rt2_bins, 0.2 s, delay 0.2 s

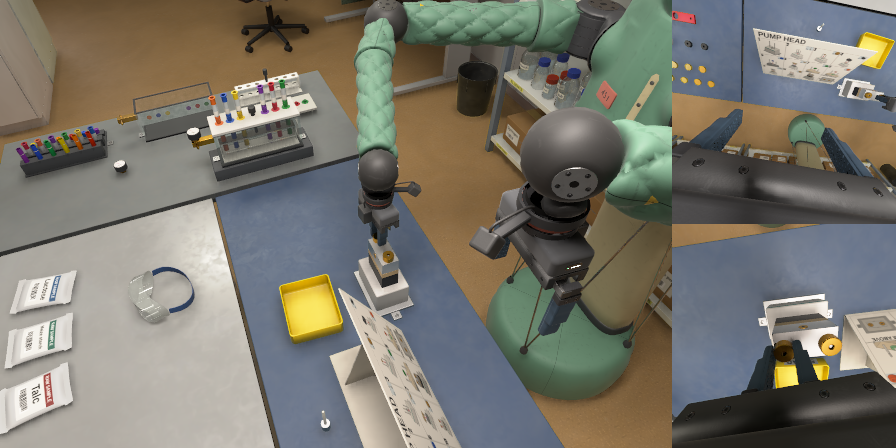R 771 55 981, 0 0 -100, -18 98 0, 25. L 729 503 1352, 0 0 -100, 0 -100 0, 110. Camera 1017 800 1863, -13 -67 -73, -96 26 -6

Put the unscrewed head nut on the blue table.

0 128 128 129 128 128 188 206 128 128 128 128 128 128 0
